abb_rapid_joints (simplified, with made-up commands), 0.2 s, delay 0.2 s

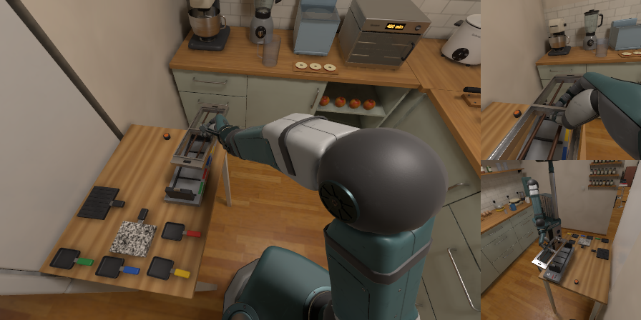R joints -62 24 113 -16 61, 330 581 175, -21 72 -66, 95 30 2, 3, tips 16 34 124, 16 59 126, 6 45 63. Torso joints 639. Base. Head 33 56. Camera 0 212 698, 47 30 -83, 54 -84 0
MoveAbsJ [-61.8,24.2,113.1,-16.0,60.9], v10, fine, tool0;
g_MoveTo 3.0;
Set_thumb [15.6,34.1,124.1];
Set_index [16.2,59.3,125.7];
Set_middle [6.2,44.9,63.0];
Set_torso [638.6];
Set_base [0.0,0.0,0.0];
Set_head [32.9,56.1];

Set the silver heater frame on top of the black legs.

MoveAbsJ [-66.1,24.3,117.0,-22.8,62.1], v200, fine, tool0;
g_MoveTo 0.0;
Set_thumb [18.8,51.9,118.0];
Set_index [18.5,42.3,119.0];
Set_middle [6.1,44.9,63.0];
